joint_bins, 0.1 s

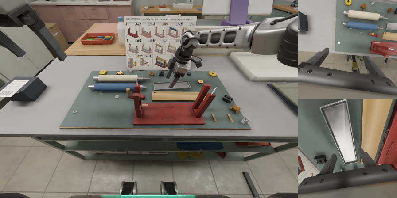R joints 99 21 -120 64 -56 63 -63, 556 -110 936, -2 26 -97, -100 -7 0, 69. L joints 121 65 -89 113 -73 104 -138, 383 279 1177, 17 -2 -98, -14 -99 0, 110. Torso joints 442. Base. Head 0 50. Camera 117 0 1310, 64 0 -77, 0 -100 0

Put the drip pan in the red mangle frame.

125 129 128 126 128 127 125 160 128 128 128 128 128 128 128 255 128 128 128 128 128 128
